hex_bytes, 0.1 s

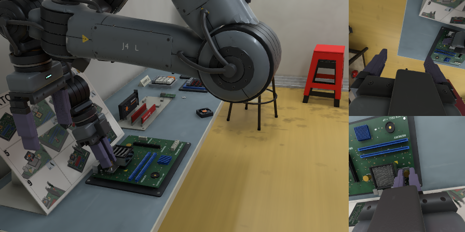R -204 490 779, 33 94 -11, -32 0 -95, 15. L -253 285 571, 0 100 0, 27 0 96, 94. Base. Camera 550, -2 42 91, 100 5 0

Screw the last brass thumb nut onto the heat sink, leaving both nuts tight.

7FC804805800800800E65800800800800800800000800800800
